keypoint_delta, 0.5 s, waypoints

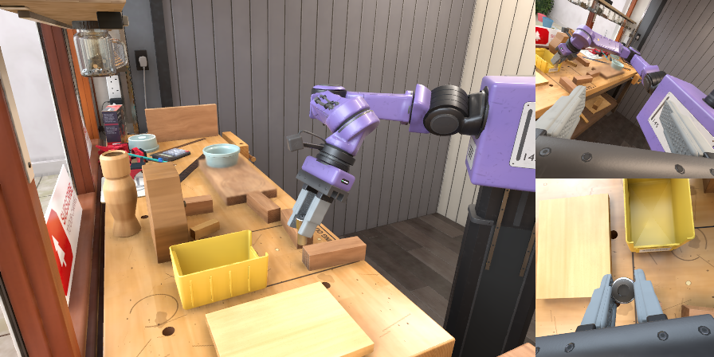R 60 324 582, -44 87 -25, -49 0 87, 26. L 628 91 456, -74 7 67, 64 -27 72, 94. Camera 1346, 0 37 93, 100 1 0

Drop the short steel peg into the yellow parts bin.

R395521508494501509505501494 L501500500
